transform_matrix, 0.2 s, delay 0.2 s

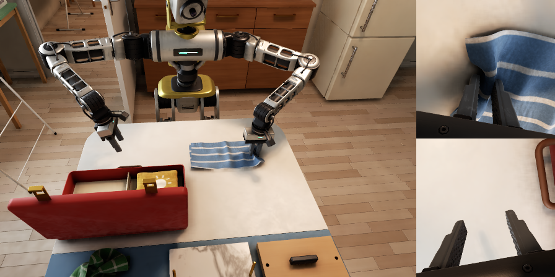R 359 -288 70, 0 24 -97, 100 0 1, 53. L 396 254 13, 1 -2 -100, 0 -100 2, 17. Base. Camera 1170 -54 841, -72 10 -68, 11 99 3
right matrix: -0.001 1.000 0.005 0.359 0.970 0.000 0.242 -0.288 0.242 0.005 -0.970 0.070; gripper: 0.053
left matrix: 1.000 -0.003 0.006 0.396 -0.003 -1.000 -0.025 0.254 0.006 0.025 -1.000 0.013; gripper: 0.017
base: 0.000 0.000 0.000

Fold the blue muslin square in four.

right matrix: -0.001 1.000 0.004 0.359 0.970 0.000 0.242 -0.288 0.242 0.005 -0.970 0.070
left matrix: 1.000 -0.001 0.000 0.395 -0.001 -1.000 -0.020 0.248 0.000 0.020 -1.000 0.009; gripper: 0.010
